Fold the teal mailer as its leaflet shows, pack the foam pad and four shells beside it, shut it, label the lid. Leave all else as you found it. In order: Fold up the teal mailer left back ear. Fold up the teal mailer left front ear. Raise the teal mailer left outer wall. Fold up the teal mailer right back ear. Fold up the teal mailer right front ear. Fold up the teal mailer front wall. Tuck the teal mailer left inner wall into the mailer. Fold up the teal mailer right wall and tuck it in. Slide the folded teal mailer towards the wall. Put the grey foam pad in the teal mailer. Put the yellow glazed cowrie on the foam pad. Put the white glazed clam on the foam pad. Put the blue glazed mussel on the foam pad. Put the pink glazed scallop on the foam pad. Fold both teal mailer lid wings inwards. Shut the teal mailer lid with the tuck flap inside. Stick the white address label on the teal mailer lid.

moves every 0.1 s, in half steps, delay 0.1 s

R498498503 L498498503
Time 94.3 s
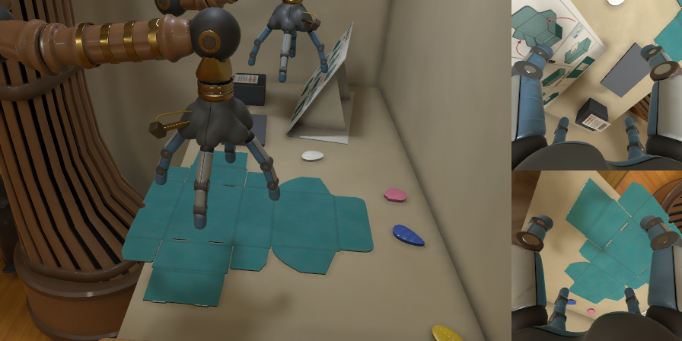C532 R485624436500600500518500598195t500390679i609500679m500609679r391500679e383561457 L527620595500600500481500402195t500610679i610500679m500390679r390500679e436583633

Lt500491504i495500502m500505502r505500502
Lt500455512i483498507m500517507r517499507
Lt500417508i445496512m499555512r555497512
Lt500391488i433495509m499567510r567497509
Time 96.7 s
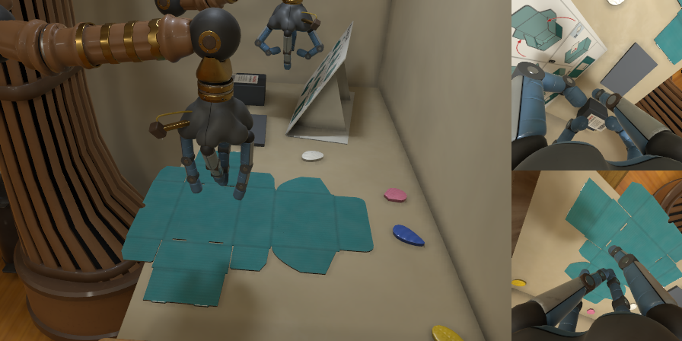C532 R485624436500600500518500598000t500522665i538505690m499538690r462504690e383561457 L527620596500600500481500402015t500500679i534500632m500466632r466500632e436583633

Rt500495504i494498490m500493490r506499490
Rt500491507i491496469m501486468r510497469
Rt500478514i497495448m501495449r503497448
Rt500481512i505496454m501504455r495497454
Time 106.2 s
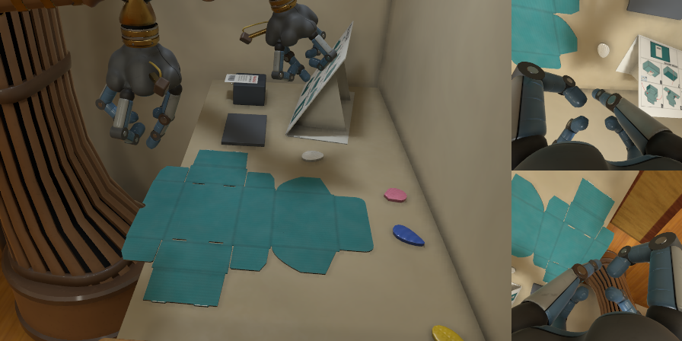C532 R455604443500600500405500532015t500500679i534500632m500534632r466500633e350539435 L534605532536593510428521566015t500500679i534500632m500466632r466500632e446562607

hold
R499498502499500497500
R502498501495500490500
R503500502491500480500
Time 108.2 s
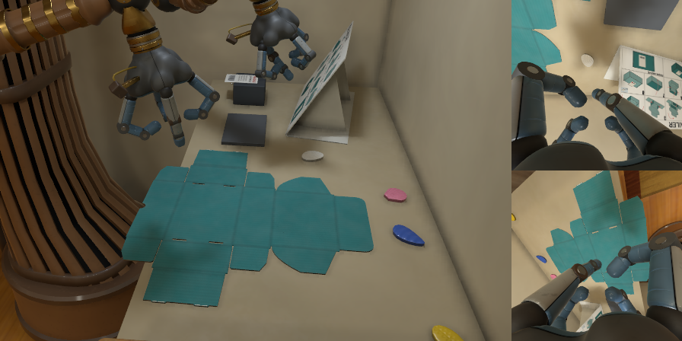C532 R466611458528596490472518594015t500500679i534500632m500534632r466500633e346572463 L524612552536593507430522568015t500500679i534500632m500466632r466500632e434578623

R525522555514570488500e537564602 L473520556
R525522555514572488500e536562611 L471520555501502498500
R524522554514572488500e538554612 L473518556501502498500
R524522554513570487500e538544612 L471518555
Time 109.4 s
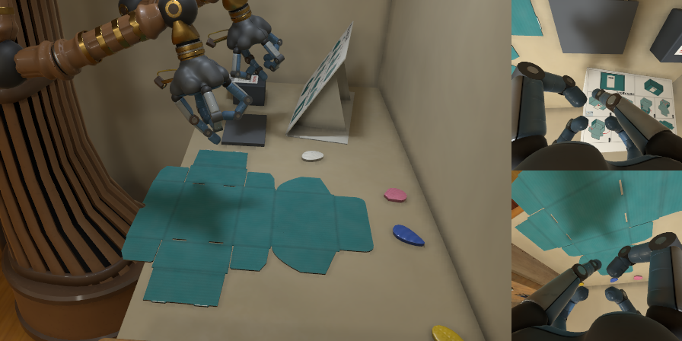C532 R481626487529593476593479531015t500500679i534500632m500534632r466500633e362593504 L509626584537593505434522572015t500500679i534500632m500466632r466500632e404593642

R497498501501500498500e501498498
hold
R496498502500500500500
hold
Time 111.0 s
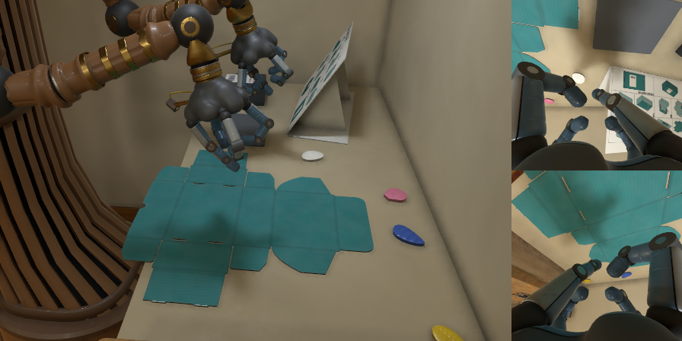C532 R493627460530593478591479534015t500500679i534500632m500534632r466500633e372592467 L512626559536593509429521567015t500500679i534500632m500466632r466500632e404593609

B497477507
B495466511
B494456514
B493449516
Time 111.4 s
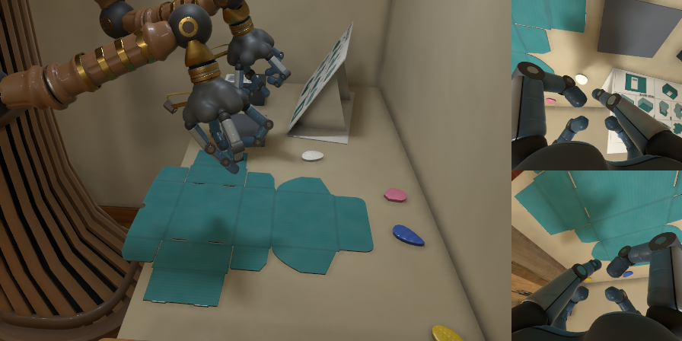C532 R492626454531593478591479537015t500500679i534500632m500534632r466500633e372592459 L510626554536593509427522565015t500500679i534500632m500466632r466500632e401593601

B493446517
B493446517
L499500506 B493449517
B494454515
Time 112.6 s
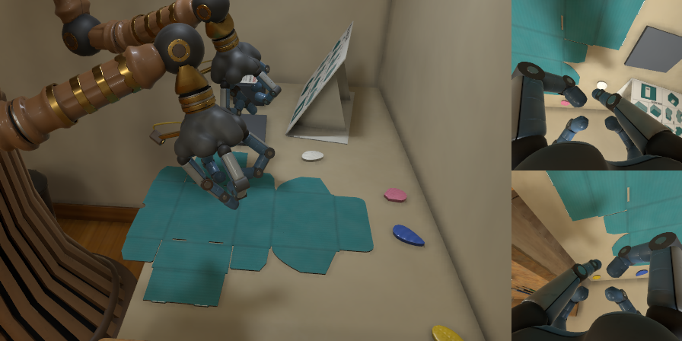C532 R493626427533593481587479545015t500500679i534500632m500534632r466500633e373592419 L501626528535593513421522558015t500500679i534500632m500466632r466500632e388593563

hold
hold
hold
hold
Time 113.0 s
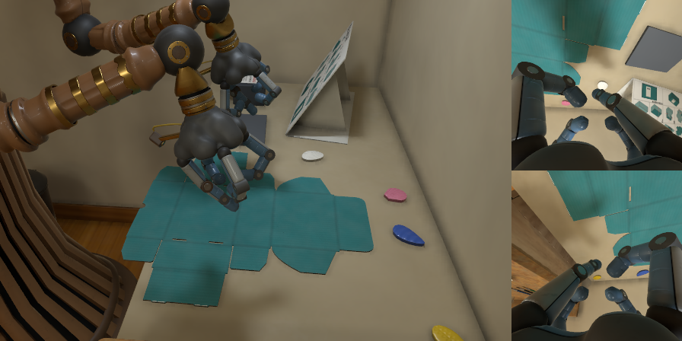C532 R493626425532593482587479545015t500500679i534500632m500534632r466500633e373592418 L501626526535593513421522558015t500500679i534500632m500466632r466500632e388593563

hold
R497502501 L499502502
R497512501e503514502 L497512501e504512500
R497526501e503532502 L497526501e504530500
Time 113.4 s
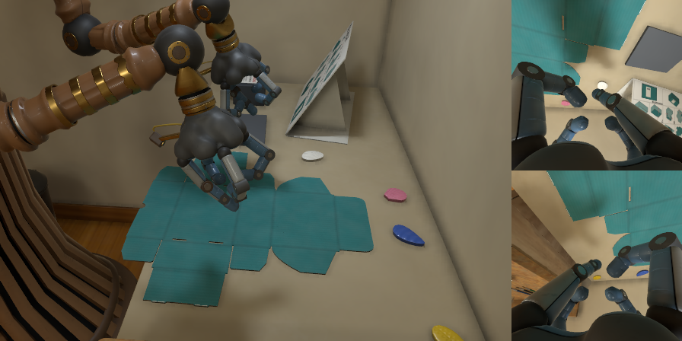C532 R493627426532593481587479545015t500500679i534500632m500534632r466500633e373592418 L502627527535593513421522558015t500500679i534500632m500466632r466500632e388593563

R497540501e503542502 L497542501e503542499
R497550501e500542500 L499550502e500542500
R498550503e500540500 L498548503e500540500
R498540503e502540501 L498540503e502540501
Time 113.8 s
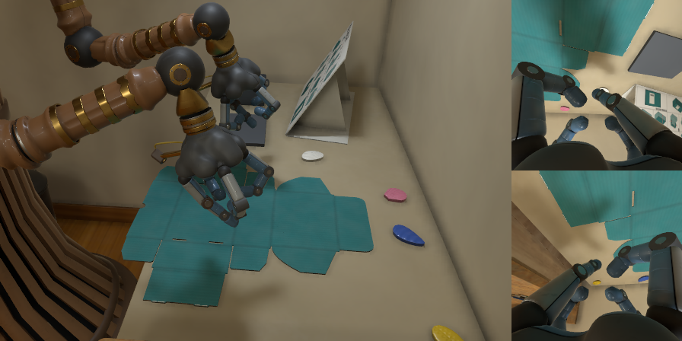C532 R493637425532593481587479545015t500500679i534500632m500534632r466500633e373600418 L501637527535593513421521558015t500500679i534500632m500466632r466500632e388601563

R496536502e502542504 L497538501e503540499
R496538502e502542504 L497538501e504540500
R498538503e503542502 L499538502e504540500
R499536502e503542502 L499536502e504540500
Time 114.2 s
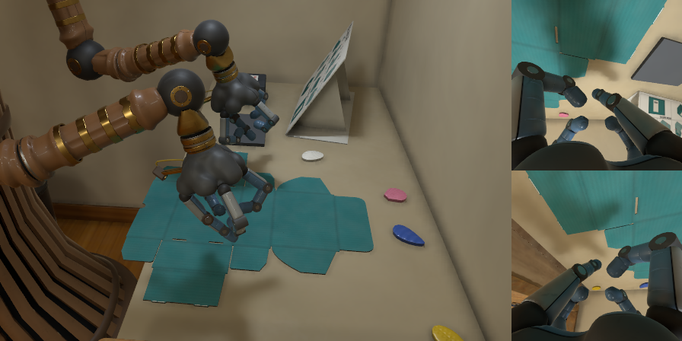C532 R493646426532593482587479545015t500500679i534500632m500534632r466500633e373609418 L501646527535593513421522558015t500500679i534500632m500466632r466500632e388610563

R497530501e505542503 L499530502e505540499
R496516502e505530503 L499516502e507528500
hold
hold
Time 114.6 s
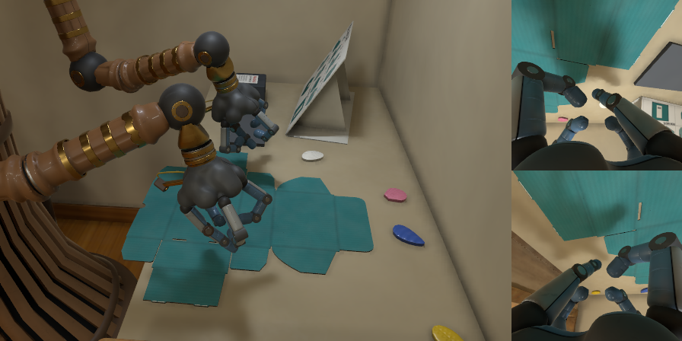C532 R493651426533593482587479545015t500500679i534500632m500534632r466500633e373617418 L502651527535593513421522558015t500500679i534500632m500466632r466500632e388618563

hold
hold
hold
hold
Le506498509
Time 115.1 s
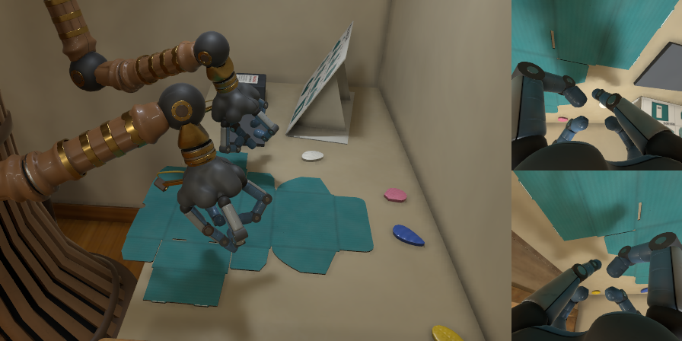C532 R493651426532593482587479545015t500500679i534500632m500534632r466500633e373617418 L502651527535593513421522558015t500500679i534500632m500466632r466500632e388618563

Le510498515
Le511498516
Le513498517
Le512496519
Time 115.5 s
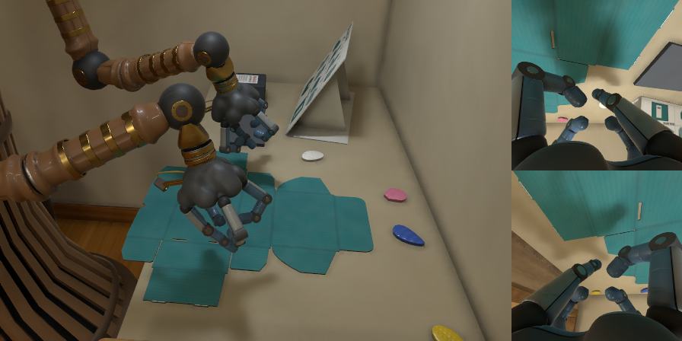C532 R493651426532593482587479545015t500500679i534500632m500534632r466500633e373617418 L501651527535593513421522558015t500500679i534500632m500466632r466500632e390618565

Le512496519
Le514496520
Le515496521
Le516494524
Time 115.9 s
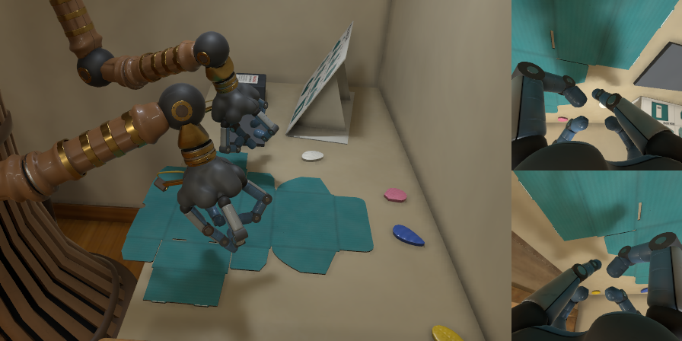C532 R493651426532593482587479545015t500500679i534500632m500534632r466500633e373617418 L501651527535593513421522558015t500500679i534500632m500466632r466500632e392617569

Le518494525
Le520492529
Le522492530
Le523490532
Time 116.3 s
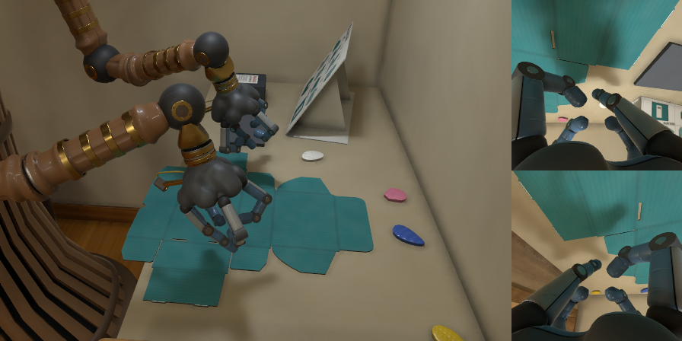C532 R493651426532593482587479545015t500500679i534500632m500534632r466500633e373617418 L502651527535593513421522558015t500500679i534500632m500466632r466500632e394616574

Le526488534
Le528486538
Le530484539
Le532480540
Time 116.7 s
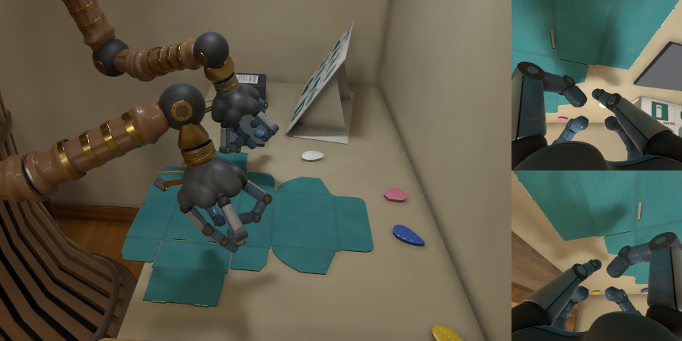C532 R493651426532593481587479545015t500500679i534500632m500534632r466500633e373617418 L502651527535593513421522558015t500500679i534500632m500466632r466500632e399614581

Le535478542
Le538476542
Le538474542
Le527480528
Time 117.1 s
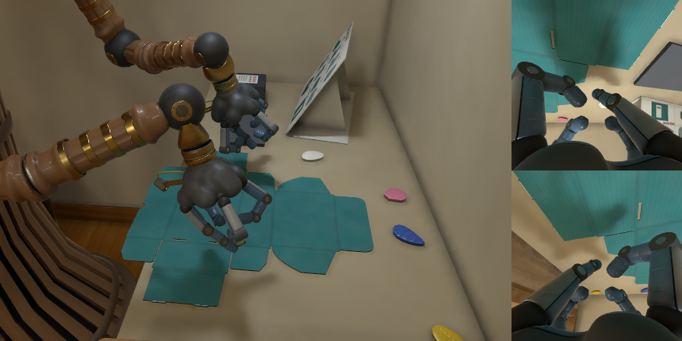C532 R493651426532593481587479545015t500500679i534500632m500534632r466500633e373617418 L501651527535593513421522558015t500500679i534500632m500466632r466500632e406610590

hold
hold
R497522501e500494481 L496522502
R499546502e498488457 L496546502
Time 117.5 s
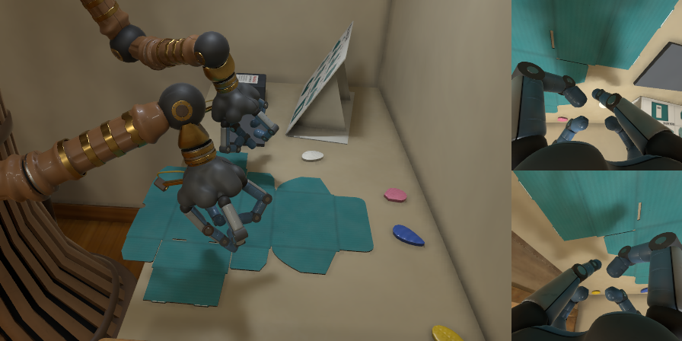C532 R493652426533593482587478545015t500500679i534500632m500534632r466500633e373617418 L502652527535593513421522558015t500500679i534500632m500466632r466500632e409607594

R498556503e498484450 L496556502
R496550502e500484453 L498552503
R497538501e502486462 L498538503
R497526501e505490473 L496526502
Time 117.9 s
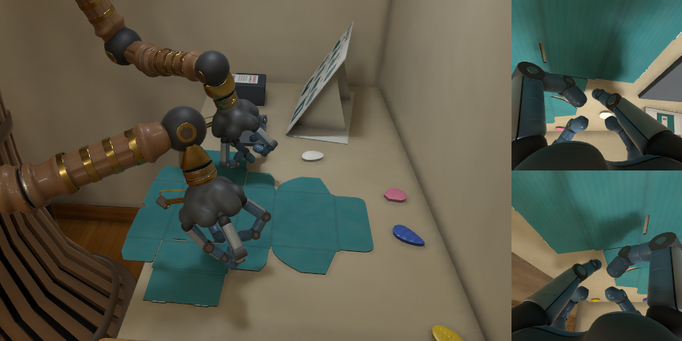C532 R493663426532593481587479545015t500500679i534500632m500534632r466500633e372614408 L501664527535593513421521558015t500500679i534500632m500466632r466500632e405609593

R496520502e506490478 L497520501
R499518502e507492481 L499518502
Re506494487 L499510502
R499504502
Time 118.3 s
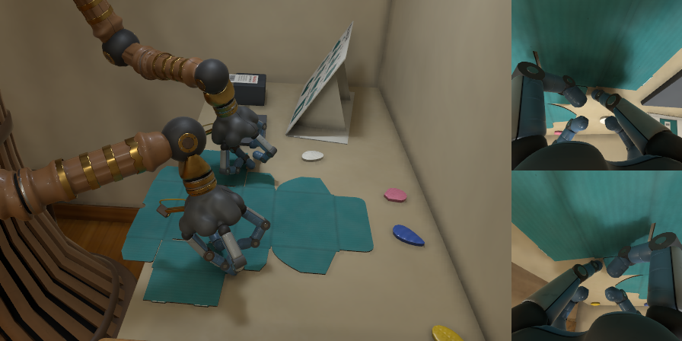C532 R493667426533593481587479545012t500503677i534500632m500534632r466500633e373612403 L501667527535593513421522558013t500498678i534500632m500466632r466500632e403610592

R499504502t500496502
Rt500496503 Lt500503502
R498502503t500495503 L497504498t500504502
R489502510t500494504 L487502494t500504503
R476502516t500495503e495492478 L473502491t500505503
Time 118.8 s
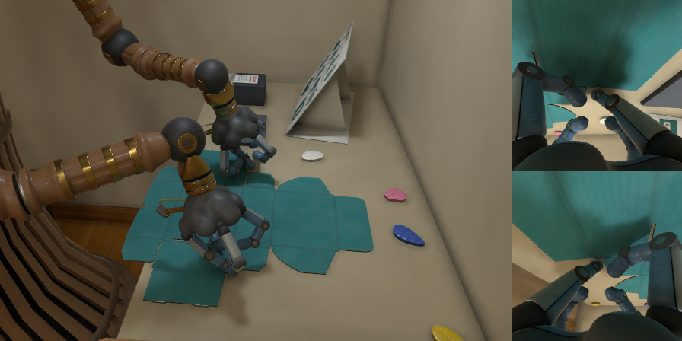C532 R493667426533593481587478545011t500504677i534500632m500534632r466500633e373611402 L501668527535593513421522558012t500498677i534500632m500466632r466500632e403610592

R459500517500498500500t500494503e495474443 L453502497
R445500514t500491504e495460422 L436502506502498501500t500505503e450516505
R439500512e497452419 L431500510
R442500512501498503500e504450423 L434502512t500506503
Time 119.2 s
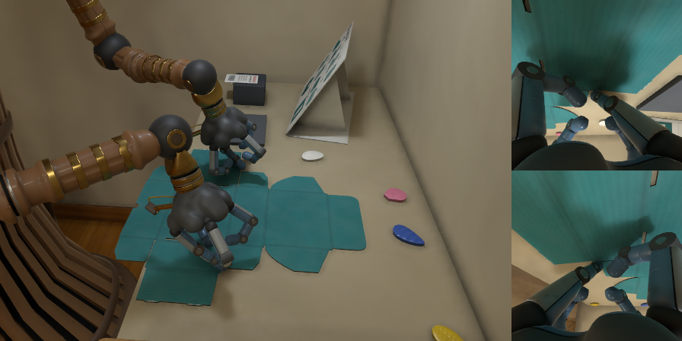C532 R486667429534592481586478545011t500503677i534500632m500534632r466500633e371606391 L492668527535593513421522558011t500496677i534500632m500466632r466500632e395613592

R452502510501496503500t500492504e510454436 L446502512501498503500t500508504
R465504507t500492504e513462452 L460502508t500509504
R481504505e511478474 L478502505t500507503
R491502504t500491505 Lt500507503
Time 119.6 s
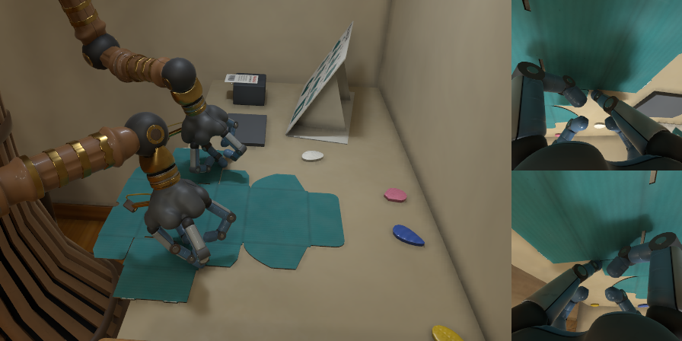C532 R476667431534592482586478547013t500502677i534500632m500534632r466500633e372596377 L481667528535593513421522557012t500498678i534500632m500466632r466500632e387614596

Lt500509504
Rt500490505
R496500502t500490505 L496500502500498500500t500509505
R496480502 L496480502t500508504
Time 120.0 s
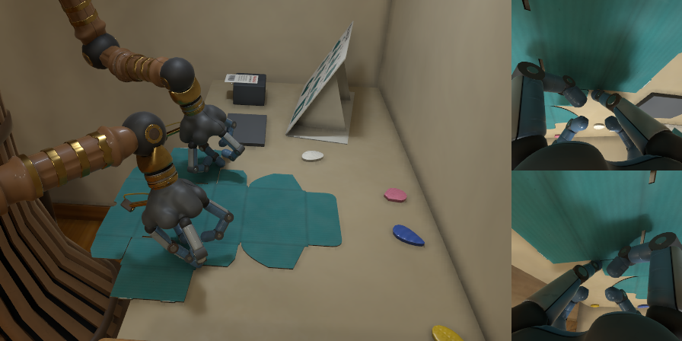C532 R475667431533593482586478547013t500502678i534500632m500534632r466500633e373595376 L481667529535593514421521557013t500498677i534500632m500466632r466500632e387614596

R491462506501496503500t500490505 L503462502498502499500t500508504
R467468539504482509500t500499501 L540472503485514491500t500501500
R438486575507468519500t500506497 L577494504470526484500t500495498
R425498590507462523500t500508496 L595506506464532483500
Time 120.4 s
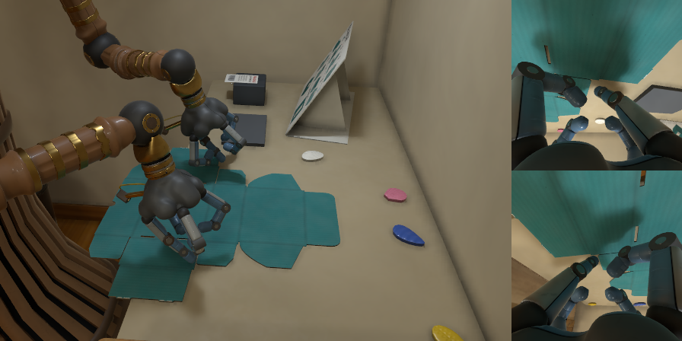C532 R472662434531594486583480552023t500492683i534500632m500534632r466500633e374593374 L484662528538592508423526559021t500506681i534500632m500466632r466500632e388613599

R422500591509460524500e527498502 L598506503460534481500t500495498
R422502591511460525500e528502508 L598506503460534478500
R426500588509460524500e537504513 L596506504460532478500
R431500580507464523500e536508517 L586504505463528480500
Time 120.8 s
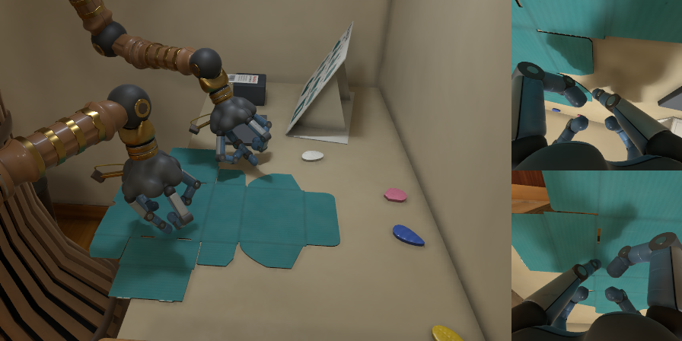C532 R455662454517599499567489573015t500500679i534500632m500534632r466500633e379592373 L506664527547584474444552564015t500500679i534500632m500466632r466500632e391608611

R438500572508468521500e533510520 L577502507467526480500e541472529
R450504559509474517500e527510521 L564500506473522483500e533484508
R473514533504486509500 L535498505
R492522509
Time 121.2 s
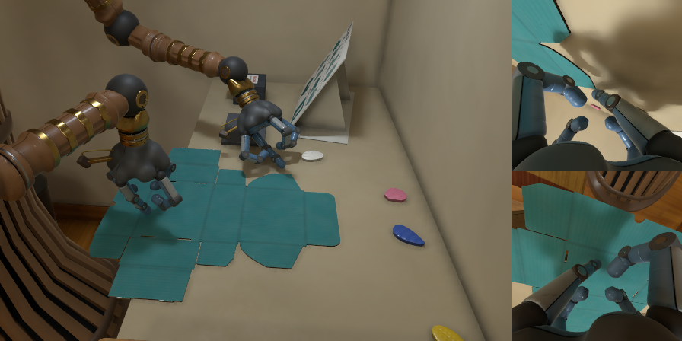C532 R441663470502600506549494587015t500500679i534500632m500534632r466500633e386594377 L523665527548569447463572559015t500500679i534500632m500466632r466500632e400602617

R497524501502500501500 L498498499
R498522499 L500498493
R500514500 L499500474498500499500
L501500456
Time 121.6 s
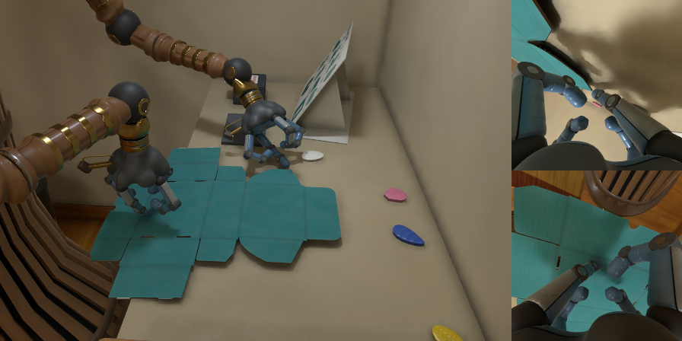C532 R440668471501600507548494588014t500501678i534500632m500534632r466500633e386594377 L525664526549567445465573558015t500500679i534500632m500466632r466500632e400602617

L502500450
R498492499 L502498454
R497468501t500498501 L498498473i500500501
R507452497502498497500t500499500 L497496493
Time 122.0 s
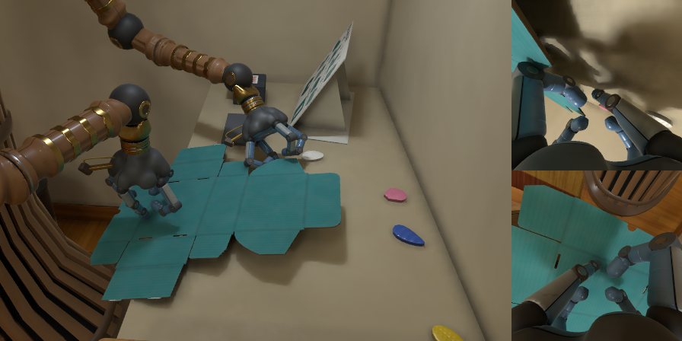C532 R441668471500600507548494588014t500500679i534500632m500534632r466500633e386594377 L525665517549567444465574558015t500500679i534500632m500466632r466500632e403604611

R531468484507492488500e495482478
R555492470510486480500e486472466
R566500465512484477500e483468462
R557504467512488479500
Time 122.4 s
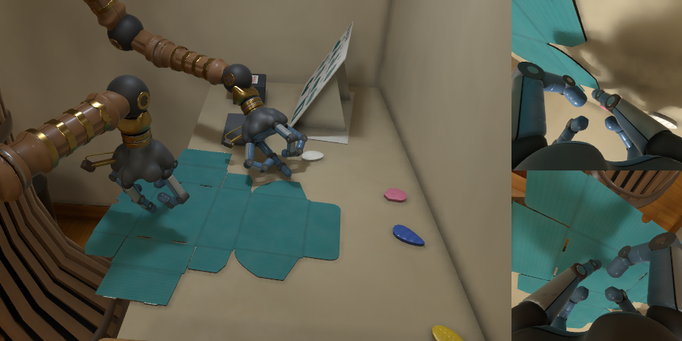C532 R447662468508599511542486590015t500499678i534500632m500534632r466500633e385591373 L525665516549567444465574558015t500500679i534500632m500466632r466500632e403604610

R532518482507494488500
R509528496503498495500
R498532503
R496530502 L496494502499502497500
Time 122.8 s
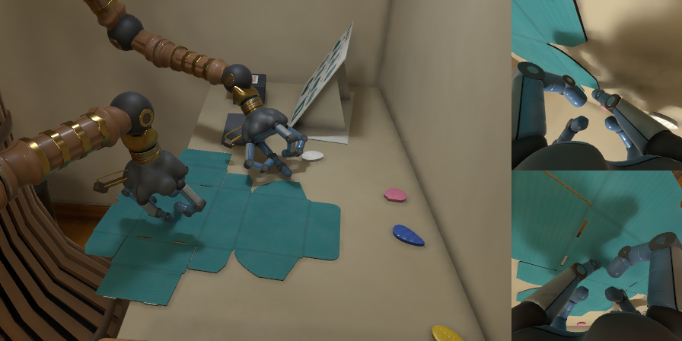C532 R456665464516597517535478591015t500499679i534500632m500534632r466500633e383587368 L525665516549567444465574558015t500500679i534500632m500466632r466500632e403604610

Rt500500501 L492476502500508493500
R498512503t500497502 L489458503501518487500
Rt500495504 L485442505504532481500
Rt500491506 L480432506505544480500
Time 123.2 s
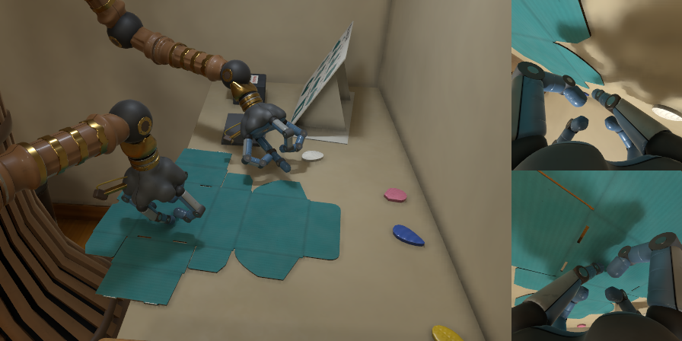C532 R456668463517597518535477591007t500508674i534500632m500534632r466500633e382587368 L524660515549564441473575560015t500500679i534500632m500466632r466500632e403602614

Rt500489506 L474432508508552484500
Rt500486508 L471438506514558488500
Rt500485508 L467436504522560490500
Rt500487507 L461436500530556493500e585402537
